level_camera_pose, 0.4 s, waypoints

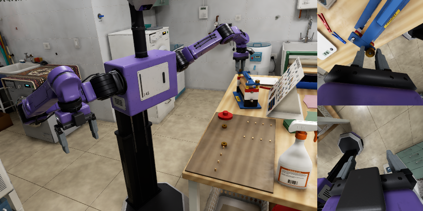R -293 391 618, 0 100 0, -72 0 -69, 94. L 543 470 1544, 0 100 0, -94 0 -35, 33. Base. Camera 661, -4 42 91, 100 9 0
R427598405500600500428500431094 L636618636500600500406500465033 B500500500

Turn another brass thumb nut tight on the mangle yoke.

R427598404 L636618636500600500408500462033
